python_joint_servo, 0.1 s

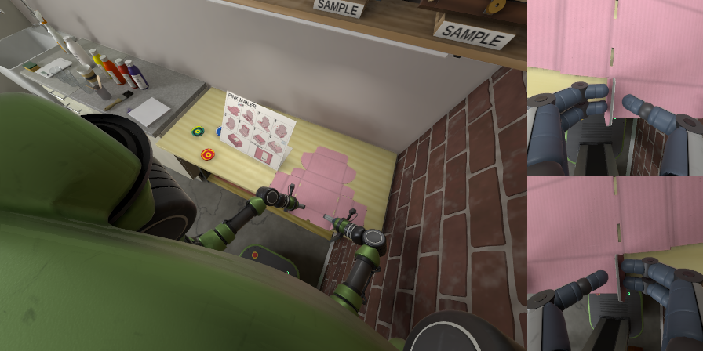R joints 14 -16 101 55 -82 61, 429 -178 45, 40 17 -90, 2 -98 -18, 16, tips 0 -17 129, 12 16 131, -12 16 131. L joints -19 -17 102 48 -53 85, 424 31 44, 41 -15 -90, 2 -99 17, 16, tips 0 17 129, 12 -16 130, -12 -16 131. Torso joints 780. Base. Camera 88 28 916, 42 21 -89, 44 -90 0
right.servo_j([0.246, -0.284, 1.767, 0.964, -1.423, 1.059])
right.gripper.move(0.016)
right.move_thumb(0.000, -0.017, 0.129)
right.move_index(0.012, 0.016, 0.131)
right.move_middle(-0.012, 0.016, 0.131)
left.servo_j([-0.335, -0.292, 1.774, 0.844, -0.924, 1.477])
left.gripper.move(0.016)
left.move_thumb(0.000, 0.017, 0.129)
left.move_index(0.012, -0.016, 0.130)
left.move_middle(-0.012, -0.016, 0.131)
torso.move(0.780)
base.move(0.000, 0.000, 0.000)

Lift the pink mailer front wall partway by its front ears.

right.servo_j([0.259, -0.292, 1.768, 0.969, -1.410, 1.037])
right.gripper.move(0.015)
right.move_thumb(0.000, -0.017, 0.130)
right.move_middle(-0.012, 0.015, 0.131)
left.servo_j([-0.332, -0.303, 1.777, 0.850, -0.902, 1.451])
left.gripper.move(0.015)
